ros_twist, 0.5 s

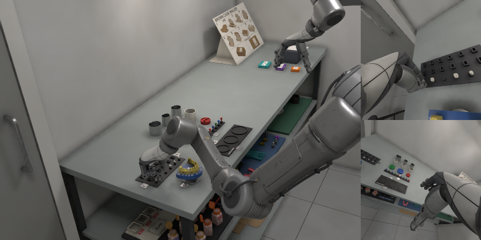R 515 -249 308, 0 0 -100, 100 0 0, 104, tips 9 -10 133, 25 112 135, 7 113 135, -11 113 131. L 724 266 26, 0 0 -100, -83 -56 0, 0, tips 16 -39 135, 17 -60 136, 7 -47 78, -10 -44 70. Base. Camera -137 938 843, 64 -60 -48, -72 -69 -8

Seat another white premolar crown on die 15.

right_twist: {linear: {x: 0.000, y: 0.000, z: 0.000}, angular: {x: 0.00, y: 0.00, z: 0.00}}
right_gripper: {position: 0.104}
right_thumb: {thumb_x: 0.000, thumb_y: 0.000, thumb_z: 0.000}
right_index: {index_x: 0.000, index_y: 0.000, index_z: 0.000}
right_middle: {middle_x: 0.000, middle_y: 0.000, middle_z: 0.000}
right_ring: {ring_x: 0.000, ring_y: 0.000, ring_z: 0.000}
left_twist: {linear: {x: -0.001, y: -0.002, z: 0.045}, angular: {x: -0.01, y: -0.01, z: -0.13}}
left_gripper: {position: 0.000}
left_thumb: {thumb_x: 0.000, thumb_y: 0.000, thumb_z: 0.000}
left_index: {index_x: 0.000, index_y: 0.000, index_z: 0.000}
left_middle: {middle_x: 0.000, middle_y: 0.000, middle_z: 0.000}
left_ring: {ring_x: 0.000, ring_y: 0.000, ring_z: 0.000}
cmd_vel: {linear: {x: 0.000, y: 0.000}, angular: {z: 0.000}}
